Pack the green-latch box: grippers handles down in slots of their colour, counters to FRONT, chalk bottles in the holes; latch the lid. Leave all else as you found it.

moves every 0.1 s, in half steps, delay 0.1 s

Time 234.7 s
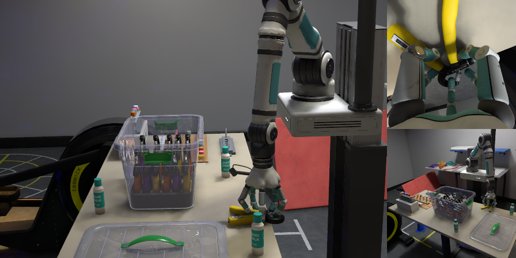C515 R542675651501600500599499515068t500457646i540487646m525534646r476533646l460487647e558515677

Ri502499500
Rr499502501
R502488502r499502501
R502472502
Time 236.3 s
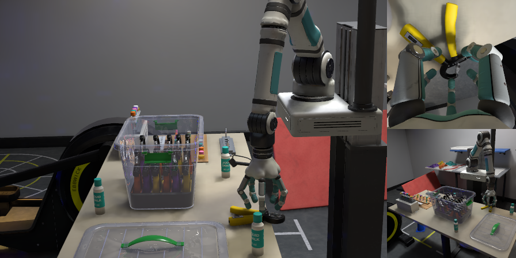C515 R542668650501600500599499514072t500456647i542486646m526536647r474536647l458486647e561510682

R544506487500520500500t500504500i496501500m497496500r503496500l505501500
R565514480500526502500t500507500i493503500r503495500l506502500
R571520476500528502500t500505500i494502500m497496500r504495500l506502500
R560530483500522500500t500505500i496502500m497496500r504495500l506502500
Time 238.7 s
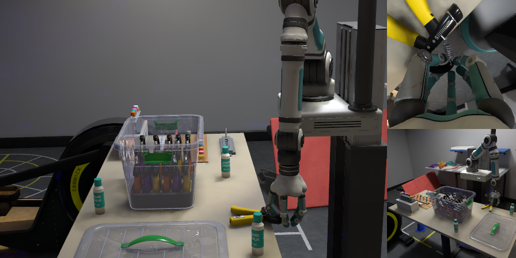C515 R560679645500600500599500490024t500472647i516495647m510513647r490513647l482494647e569518669

Ri494502500m496495500r504495500l505502500
Ri494502500m496495500r504495500l506502500
Ri493502499m496495499r504495499l506502499
Ri492502500m495493501r505494501l507502499
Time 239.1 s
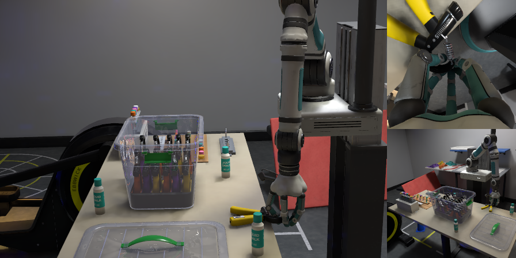C515 R560679645500600500599500490017t500472647i511496648m507509648r493509648l487496648e569518669

Ri492503501r505494501l507502499
Rl508503500
Rt500502499i492504497m495493497r505493497l508503500
Rt500505498i490504493m493490494r507491493l506503495
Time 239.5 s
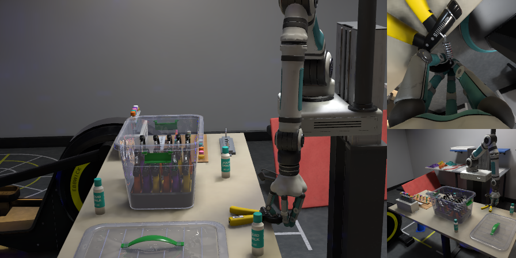C515 R560679645500600500599500490016t500472647i508496651m506508652r494508652l491496650e569518669

hold
R500496502i493505496r507491495l505503494
R498478502t500505499m493491495
R494456501
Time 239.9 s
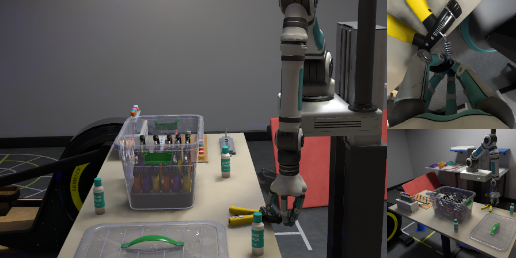C515 R560677645500600500599500490014t500473647i504496649m506508651r494507651l491495647e569516670

R492444501
R490440501
R484436502
R476432501
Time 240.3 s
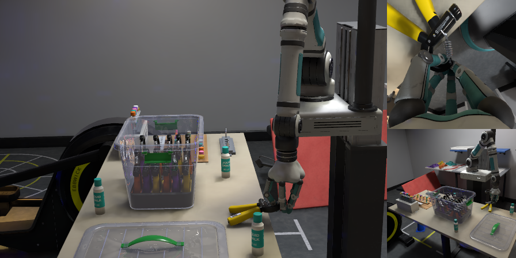C515 R557665645500600500599500490014t500474647i504496649m506507652r494507651l492495647e572508680

R466430502
R460428501
R447430502
R439432501
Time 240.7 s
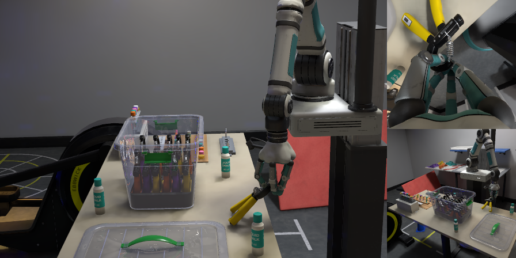C515 R548650645500600500599500490014t500474647i504496649m506507651r494507651l492495647e573500692

R435434502
R439430503
R453412508500506502500
R468392514500512502500
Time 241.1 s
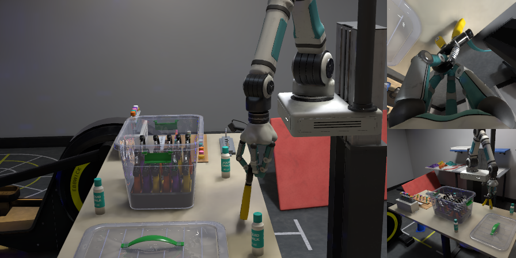C515 R535632646500600499599500487014t500474647i504496649m506507651r494507651l491495647e574496702

R475380525500520504500
R472380533502528504500
R468380534502532504500
R465380536500534504500
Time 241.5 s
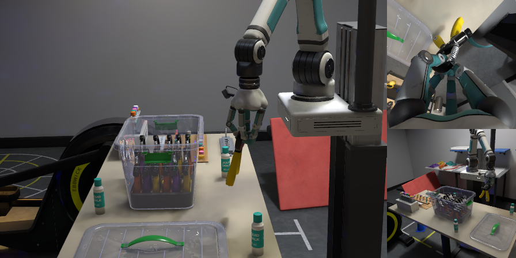C515 R529609651497600499595502470014t500474647i504496649m506507651r494507651l491495647e584490718

R463382538500536504500
R461386542500538504500
R452396551499546506500
R442406562497556506500
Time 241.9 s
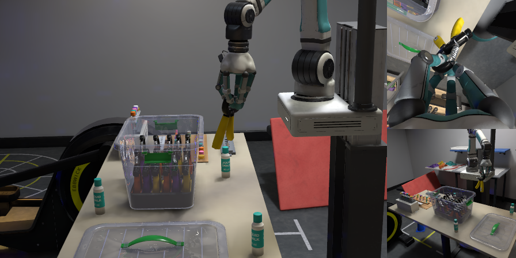C515 R519583662493600499579505439014t500474647i504496649m506507651r494507651l491495647e592489729

R433428571497564508500
R426452578495570509500
R424476580493574509500
R424496580493574509500
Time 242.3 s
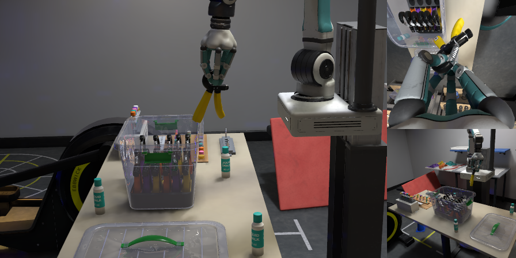C515 R503574678488599499537504407014t500474647i504496649m506507651r494507651l491495647e595489731

R424510580493572509500
R424518580491572509500
R424522580489574509500
R424524580487574510500
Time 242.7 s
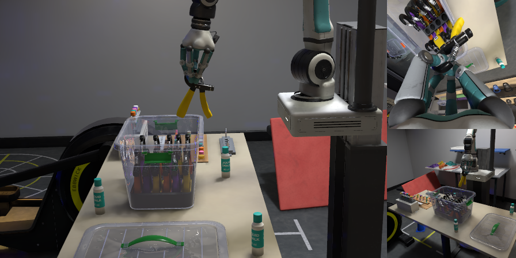C515 R486578694482598499484496401014t500474647i504496649m506507651r494507651l491495647e590489729

R426524580487572510500
R426524580485572510500
R424524580485572510500
R424524580483572510500
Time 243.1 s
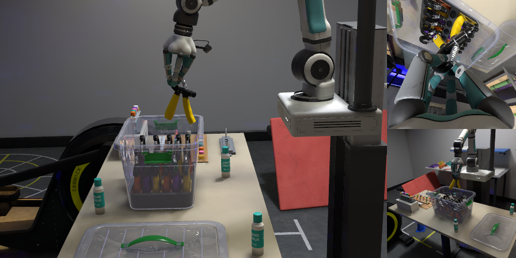C515 R469583711475597499437483424013t500474647i504496649m506507651r494507651l491495647e582490727

R424522580481570510500
R426522580481570510500
R428522578481568510500
R433522575481564510500
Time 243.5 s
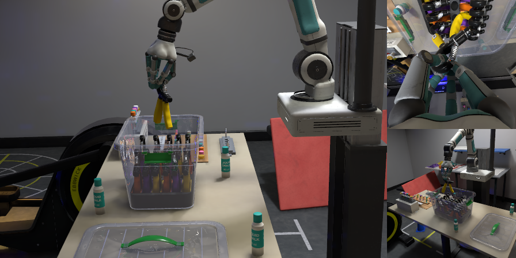C515 R453588727469595499410470468013t500474647i504496649m506507651r494507651l491495647e569492729

R446516560483552508500
R463510542487538505500
R481504522494520503500
hold
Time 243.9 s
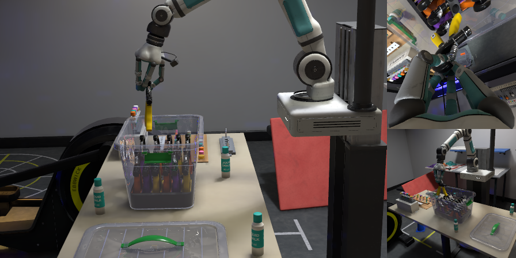C515 R445591735466594499406466492013t500474647i504496649m506507651r494507651l491495647e562495731

hold
hold
hold
hold
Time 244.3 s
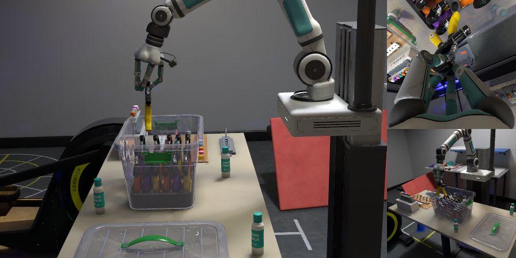C515 R445591735466594500406466492013t500475647i504496649m506507651r494507651l491495647e562495731

R502514502506508499500
R502534502513516495500
R502558500515518496500
R502572500512516497500
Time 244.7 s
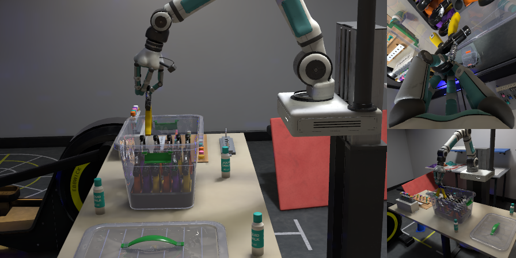C515 R445600735468594511405468499013t500475647i504496649m506507651r494507651l491495647e558496729

R504582500
R504584502
R504578502
R504570502
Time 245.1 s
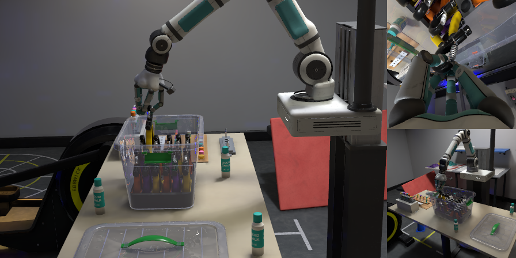C515 R445616735469594513405469501013t500475647i504496649m506507652r494507651l491495647e550500729

R506558501
R506546501
R504524502
R504506502
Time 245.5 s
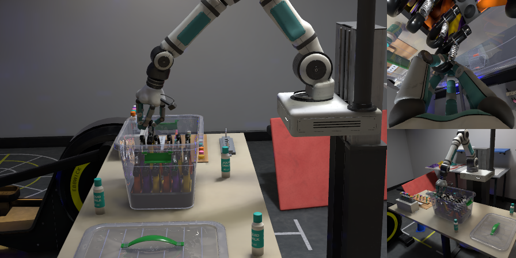C515 R446626735469594513405468501013t500475647i504496649m506507651r494507651l491495647e545503729

R504498502
hold
R502500500
R502508500500502500500
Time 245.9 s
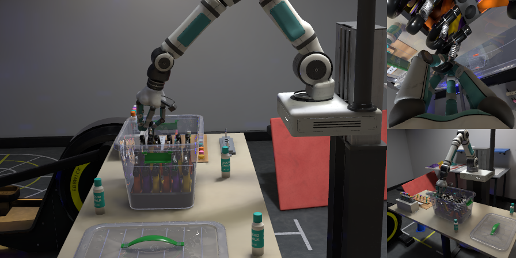C515 R446627735469594513405468501013t500475647i504496649m506507651r494507651l491495647e545503729

R502518502
R500524502
R500522502
R502512500
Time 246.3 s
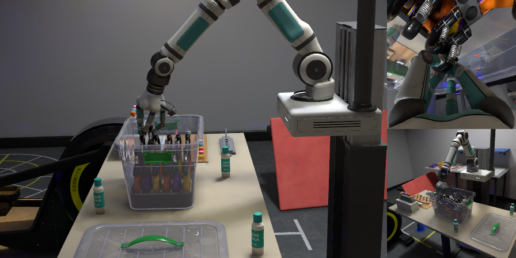C515 R446631735469594513405468501013t500475647i504496649m506507652r494507651l491495647e542505728

hold
hold
hold
R502500502i495504497
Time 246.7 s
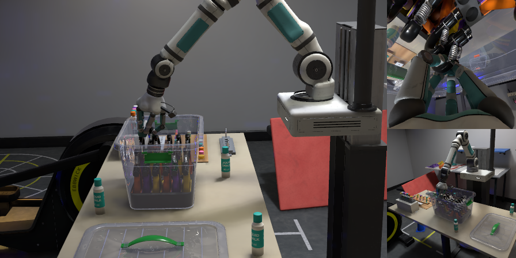C515 R446632735469594513405468501013t500475647i504496649m506508651r494507651l491495647e542505728

Rt500500499i502502499m497497497r502498497l498501498
Rt500495500i521496502m507510498r493511498l486497500
R502500504t500492500i525494500m513519496r490515495l478495500
R502498504t500493500i524495498m512518496r486521499l479495501
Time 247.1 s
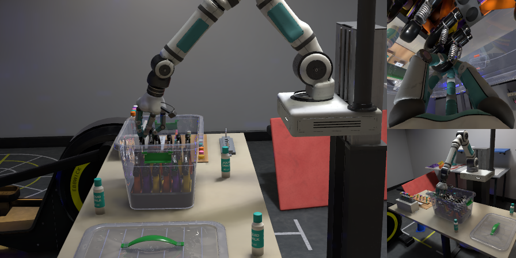C515 R446632735469594513405468501027t500469647i517494650m510514649r490513648l481494646e542505728

Rt500496500i516496497m510514498r490515499l484495500
Rm505507499r494509499l493497500
Rt500500499l498499500
Rt500501500
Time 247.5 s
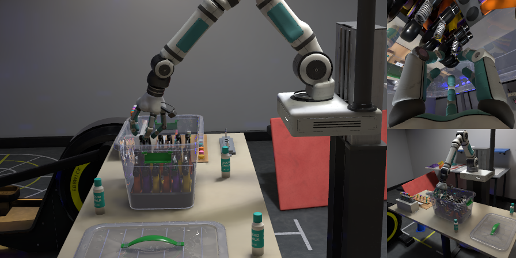C515 R446632735469594513405468501052t500466646i532490647m520527647r480527646l467489647e542505729

hold
hold
R502498504
hold
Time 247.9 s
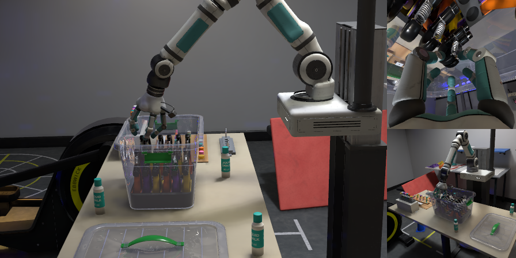C515 R446632736469594513405469501052t500466647i533490647m520527647r480528646l468489647e542505729

hold
R504498502
R503498504
hold
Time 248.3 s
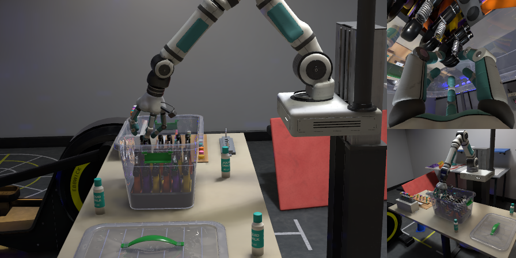C515 R446632736469594513405469501052t500466647i533490647m520527647r480528646l468489647e542505729

R502498504
hold
hold
R502498502
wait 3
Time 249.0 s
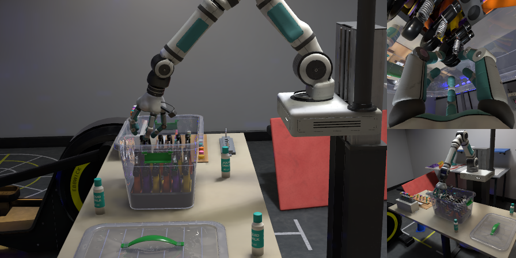C515 R446632736469594513405469501052t500466647i533490647m520527647r480528646l468489647e542505729

R503474504498502500500t500504500i496501500m498497500r502498500l503501500
R507446511496506500500t500506500i495501500m497496500r502496500l505502500
R520422533484520500500i495501500m497496500r502496500
R536414555472534499500t500501500i499500500m500499500r501499500l501500500
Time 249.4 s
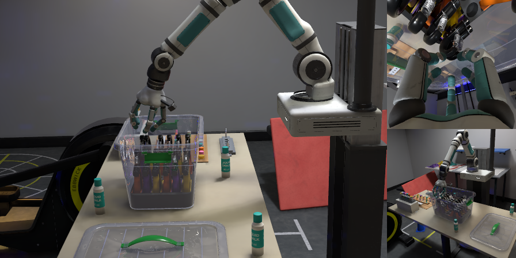C515 R449620741470595509406469514043t500472647i528491647m517524647r482524646l472491647e548501731

R551422579460550497500t500505498i494502498m496495498r504495498l506502498
R560440592452560494500t500501500i498501500m499499500r501498500l502500500
R563466600449566488500
R564494602450568484500t500498501l499500501
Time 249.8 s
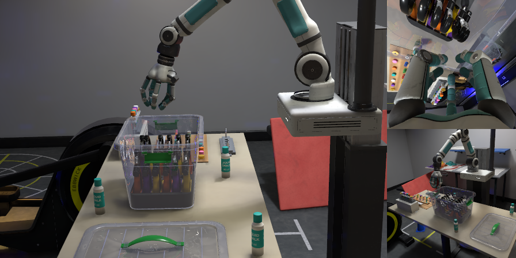C515 R459610757475596491418484555039t500473647i526492646m516522646r483522646l474491646e559496739

R565524600450566480500t500499500
R563548596454564478500
R554572585460556477500
R544586568468544478500
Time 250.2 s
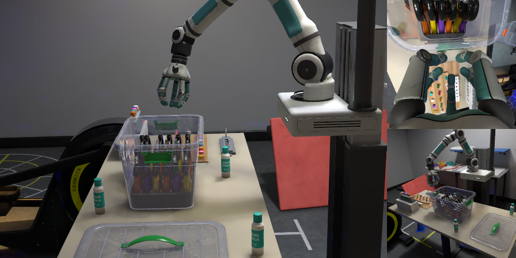C515 R473622778481592466457523587040t500472647i526491647m516522647r483522646l473491647e555501753

R532578548478532483500
R524558533487522488500
R514528516495510495500
R505508505498502498500
